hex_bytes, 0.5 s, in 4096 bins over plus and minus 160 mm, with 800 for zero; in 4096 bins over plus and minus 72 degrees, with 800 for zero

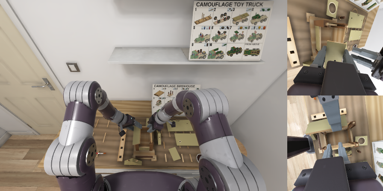R 39 647 374, -42 91 5, 1 -5 100, 22. L -48 662 391, 59 80 9, 81 -58 -9, 54. Base. Camera 867, 0 69 73, 100 0 0

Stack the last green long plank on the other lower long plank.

8B079173E86D958CDBAE384491580279B8177F988C800800800
